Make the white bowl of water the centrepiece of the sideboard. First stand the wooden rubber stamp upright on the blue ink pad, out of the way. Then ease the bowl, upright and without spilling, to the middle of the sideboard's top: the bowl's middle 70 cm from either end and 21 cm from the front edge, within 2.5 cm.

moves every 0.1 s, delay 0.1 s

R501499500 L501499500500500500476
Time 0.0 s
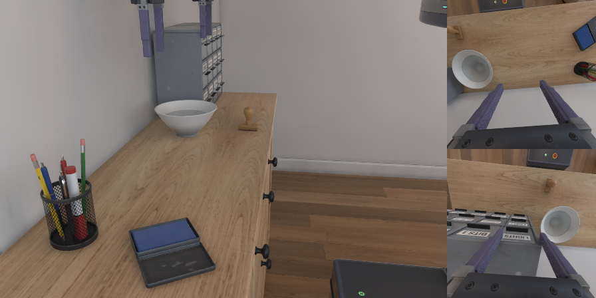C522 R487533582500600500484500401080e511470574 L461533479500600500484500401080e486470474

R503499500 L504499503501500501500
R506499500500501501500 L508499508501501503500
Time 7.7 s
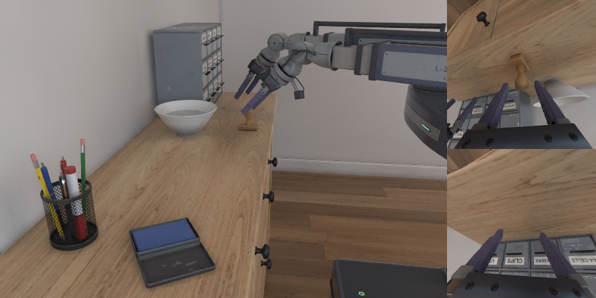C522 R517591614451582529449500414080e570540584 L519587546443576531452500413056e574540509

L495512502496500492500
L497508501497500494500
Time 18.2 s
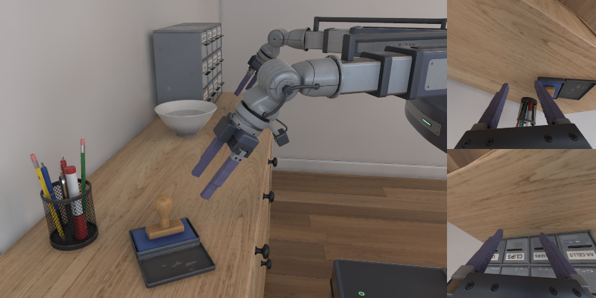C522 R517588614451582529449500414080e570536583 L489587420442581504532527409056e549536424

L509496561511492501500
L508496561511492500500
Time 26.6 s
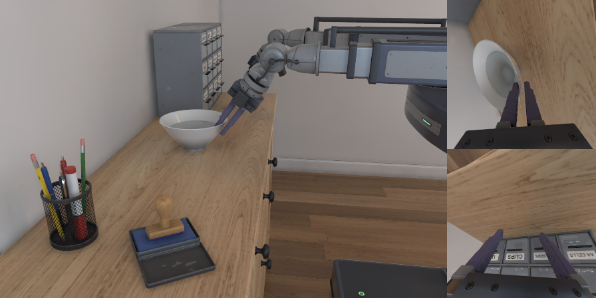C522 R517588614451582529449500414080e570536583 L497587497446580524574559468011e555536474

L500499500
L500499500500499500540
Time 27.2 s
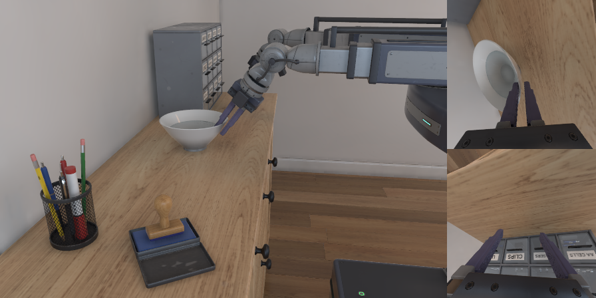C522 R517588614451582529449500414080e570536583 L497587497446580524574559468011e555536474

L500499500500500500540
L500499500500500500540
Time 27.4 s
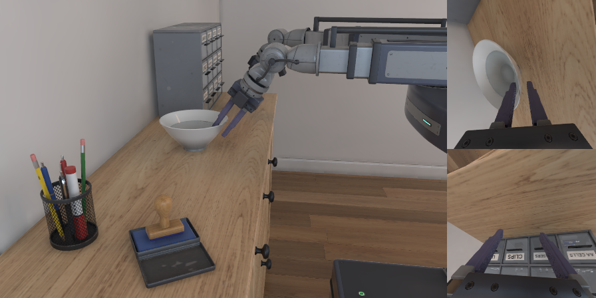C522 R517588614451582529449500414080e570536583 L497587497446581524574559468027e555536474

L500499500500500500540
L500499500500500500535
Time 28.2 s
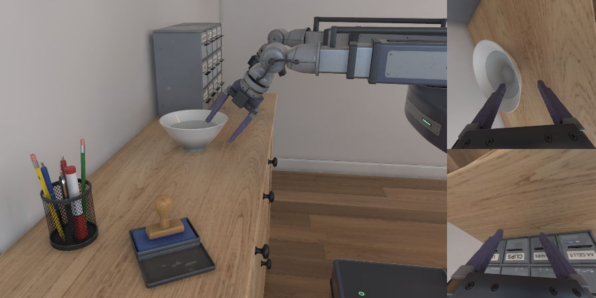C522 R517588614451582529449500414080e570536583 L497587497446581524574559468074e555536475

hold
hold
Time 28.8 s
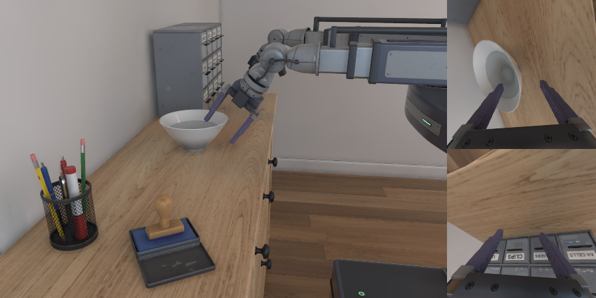C522 R517588614451582529449500414080e570536584 L497587497446581524574559468080e555536475

R501477499e502480499 L500477500e501480500
R500470499e504476498 L500470500e503476499
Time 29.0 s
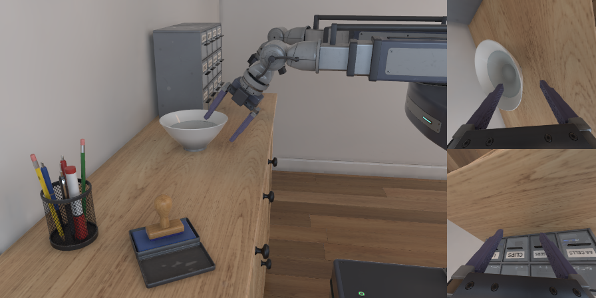C522 R517586614451582529449500414080e570534584 L497585497446581524574559468080e555534474

R500467499e504475498 L500467500e505475498
R500469500e503476499 L501469500e503476499
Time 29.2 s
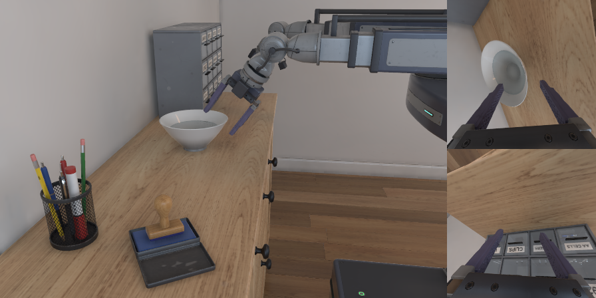C522 R517580614450582529449500414080e570529583 L497579497445580524573560468080e555529474

R500469500e502476499 L501470499e502476499
R500471500e501476500 L500471499e501476499
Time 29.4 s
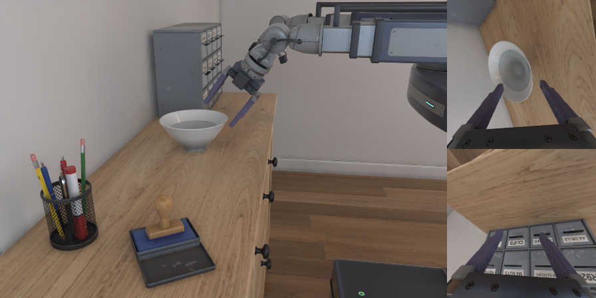C522 R518575614449581530449500414080e571524583 L497574497444579525573561468080e556524474

R500471500e501476500 L500471500e500476500
R500475500e499476501 L500475500e498476501
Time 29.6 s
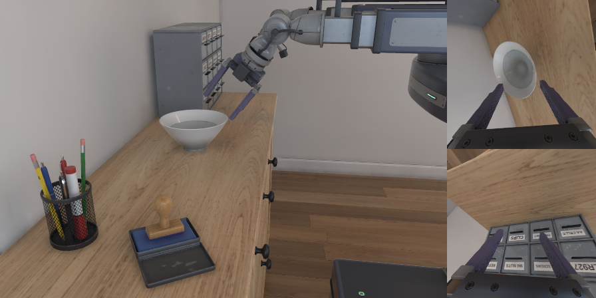C522 R517570614449581530449500414080e571519583 L497569497444579525573561468080e556519474

R500481500e497480502 L500482500e496480502
hold
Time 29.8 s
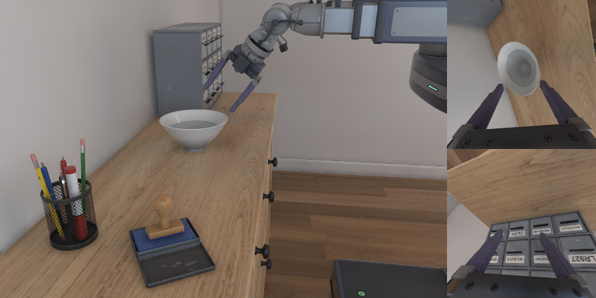C522 R517565614450581530449500414080e570514583 L497564497445580524573560468080e555514474

hold
hold
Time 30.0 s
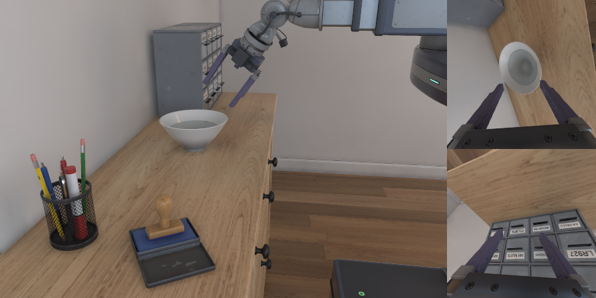C522 R517563614451582529449500414080e570511584 L497562497446581524574559468080e555511475

hold
hold
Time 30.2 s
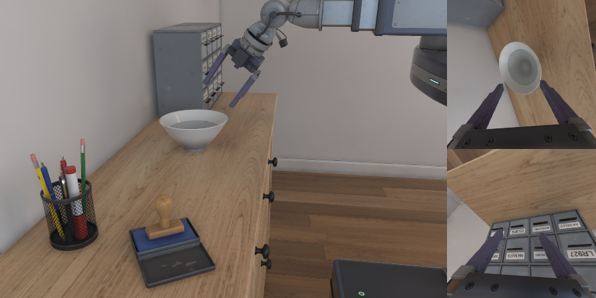C522 R517563614451582529449500414080e570511584 L497562497446581524574559468080e555511475

hold
hold
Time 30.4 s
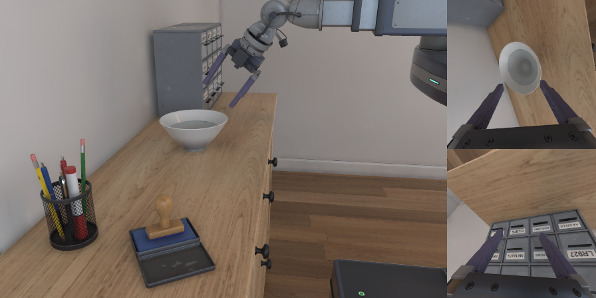C522 R517563614451582529449500414080e570511584 L497562497446581524574559468080e555511475

hold
hold
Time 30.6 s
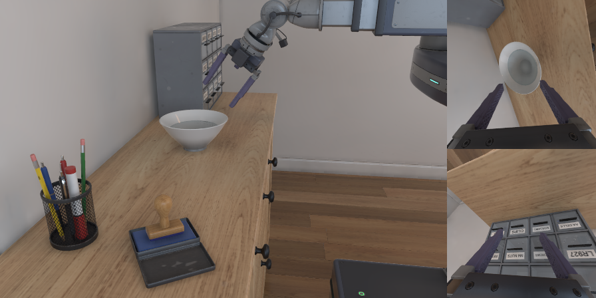C522 R517563614451582529449500414080e570511584 L497562497446581524574559468080e555511475

hold
hold
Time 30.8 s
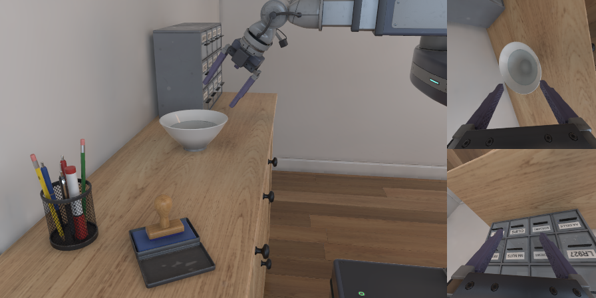C522 R517563614451582529449500414080e570511584 L497562497446581524574559468080e555511475

hold
hold
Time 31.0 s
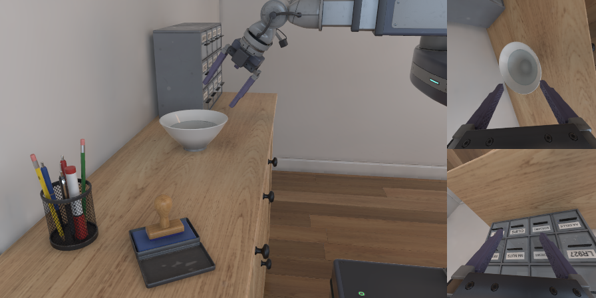C522 R517563614451582529449500414080e570511584 L497562497446581524574559468080e555511475

hold
hold
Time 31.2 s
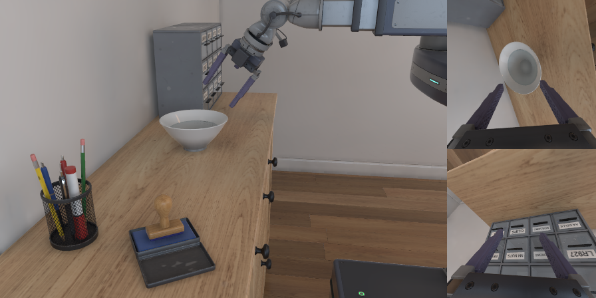C522 R517563614451582529449500414080e570511584 L497562497446581524574559468080e555511475

hold
hold
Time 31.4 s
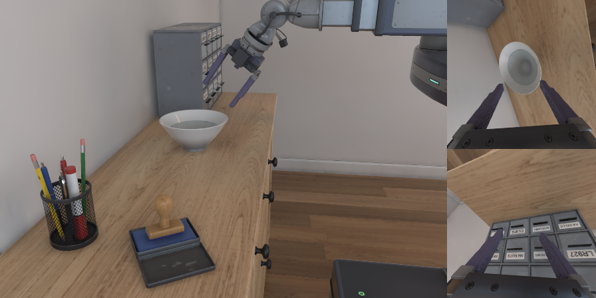C522 R517563614451582529449500414080e570511584 L497562497446581524574559468080e555511475

hold
hold
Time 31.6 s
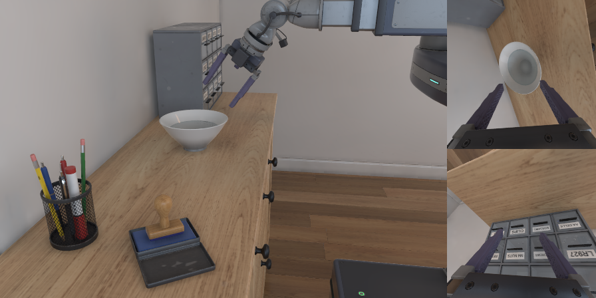C522 R517563614451582529449500414080e570511584 L497562497446581524574559468080e555511475

done
